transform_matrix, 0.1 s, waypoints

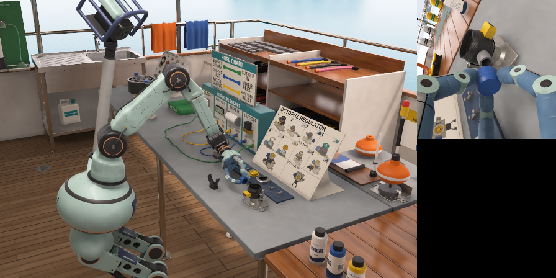R 483 -181 68, 27 -90 -35, -8 35 -94, 25, tips 0 -19 145, 19 11 146, -18 10 146. Base. Camera 50 -1683 883, 17 91 -38, 98 -19 0
matrix: -0.961 -0.079 0.266 0.483 -0.276 0.345 -0.897 -0.181 -0.021 -0.935 -0.354 0.068; gripper: 0.025; thumb: 0.000 -0.019 0.145; index: 0.019 0.011 0.146; middle: -0.018 0.010 0.146
base: 0.000 0.000 0.000

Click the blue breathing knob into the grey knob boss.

matrix: -0.957 -0.093 0.276 0.484 -0.291 0.332 -0.897 -0.187 -0.008 -0.939 -0.345 0.063; gripper: 0.010; thumb: 0.000 -0.005 0.139; index: -0.002 0.001 0.135; middle: 0.002 0.001 0.135
base: 0.000 0.000 -0.001
